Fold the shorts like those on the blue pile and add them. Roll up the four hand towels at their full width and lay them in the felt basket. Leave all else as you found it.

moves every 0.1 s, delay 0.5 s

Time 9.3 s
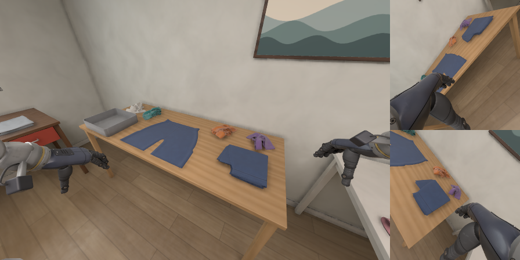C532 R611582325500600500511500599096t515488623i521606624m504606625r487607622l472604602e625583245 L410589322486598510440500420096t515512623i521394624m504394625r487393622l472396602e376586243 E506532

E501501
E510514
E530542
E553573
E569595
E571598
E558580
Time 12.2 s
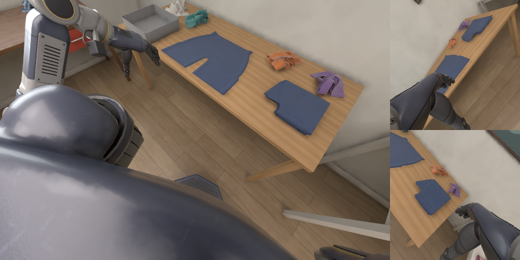C562 R639572283500600500548500588096t515488623i521606624m504606625r487607622l472604602e621573203 L452579356491599515414500448096t515512623i521394624m504394625r487393622l472396602e390576296 E529563

L498500499 B514563457
B515565456
B516567455
B517569454
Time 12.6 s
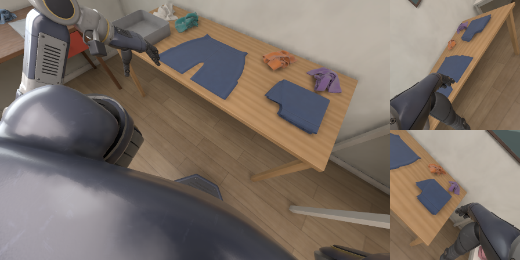C562 R639572283500600500548500588096t515488623i521606624m504606625r487607622l472604602e621573203 L452579356491599515414500448096t515512623i521394624m504394625r487393622l472396602e390576296 E529563

B517570453
B517571452
B517571452
B517571452
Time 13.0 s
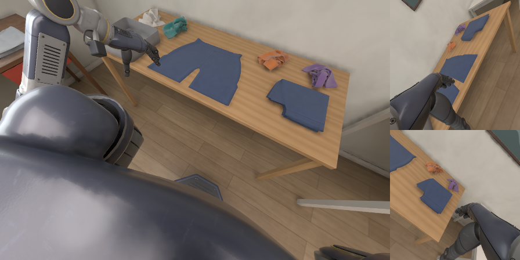C562 R639572283500600500548500588096t515488623i521606624m504606625r487607622l472604602e625573203 L452579356491599515414500448096t515512623i521394624m504394625r487393622l472396602e392576291 E529563

B517570452
B517570453
B516569454
B515567455
